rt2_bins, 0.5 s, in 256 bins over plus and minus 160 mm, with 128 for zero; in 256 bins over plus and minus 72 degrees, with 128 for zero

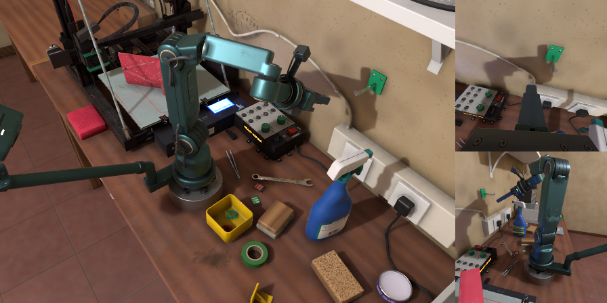R 152 269 292, -5 85 -53, 99 11 8, 0. Camera 570 -304 821, -56 41 -72, 58 81 0

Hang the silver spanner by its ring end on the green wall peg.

0 116 115 66 95 100 191 154
